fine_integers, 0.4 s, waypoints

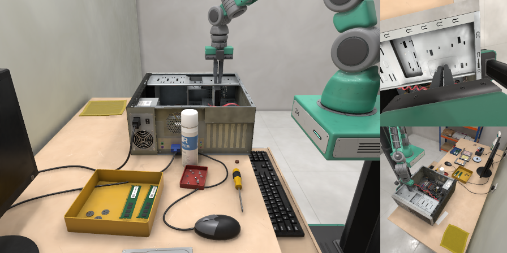R 416 -367 162, 0 0 -100, -100 -4 0, 6. Camera 521 797 497, 1 -90 -43, -100 -1 -1
41635,-36664,16179,22599,-21800,16,619

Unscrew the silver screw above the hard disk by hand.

41452,-36691,16169,27828,-14539,9,0
